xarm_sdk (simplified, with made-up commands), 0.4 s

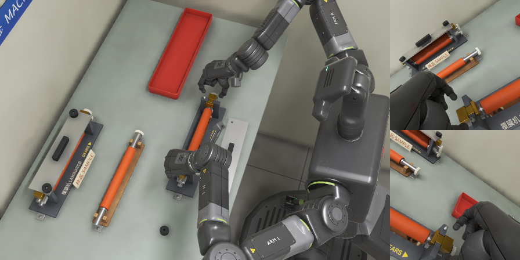R 466 -146 118, 0 10 -99, 100 0 0, 28, tips 15 17 124, 15 76 125, 6 43 74, -10 40 66, -21 39 60. L 467 148 118, 0 -10 -99, -100 0 0, 27, tips 15 -18 124, 15 -76 125, 6 -43 74, -10 -40 66, -22 -39 60. Base. Camera 219 784 1456, 16 -49 -85, -95 -33 1
right.set_servo_cartesian([465.8, -145.5, 118.3, -179.9, -5.8, 89.9])
right.set_gripper_position(244)
right.move_thumb(15.2, 17.3, 124.0)
right.move_index(15.1, 76.2, 125.3)
right.move_middle(6.0, 43.4, 74.2)
right.move_ring(-9.6, 40.2, 66.3)
right.move_little(-21.3, 39.1, 59.7)
left.set_servo_cartesian([467.0, 147.9, 118.3, 180.0, -6.0, -89.9])
left.set_gripper_position(240)
left.move_thumb(15.0, -17.6, 124.3)
left.move_index(15.1, -76.1, 125.3)
left.move_middle(5.9, -43.2, 74.3)
left.move_ring(-9.8, -40.2, 66.2)
left.move_little(-21.6, -39.0, 59.6)
base.move(0.0, 0.0, 0.0)

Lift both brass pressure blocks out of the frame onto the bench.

right.set_servo_cartesian([467.0, -145.9, 102.7, -179.9, -6.2, 89.4])
right.set_gripper_position(177)
right.move_thumb(15.2, 22.3, 124.0)
right.move_index(15.1, 71.2, 125.3)
right.move_middle(5.9, 43.4, 75.0)
right.move_ring(-9.6, 40.2, 66.5)
right.move_little(-21.1, 38.9, 60.2)
left.set_servo_cartesian([466.9, 148.7, 102.8, 179.9, -5.9, -89.9])
left.set_gripper_position(164)
left.move_thumb(15.0, -23.6, 124.3)
left.move_index(15.1, -71.1, 125.3)
left.move_middle(5.8, -43.2, 74.4)
left.move_ring(-9.9, -39.5, 66.1)
left.move_little(-21.4, -39.0, 59.6)
base.move(0.0, 0.1, 0.0)
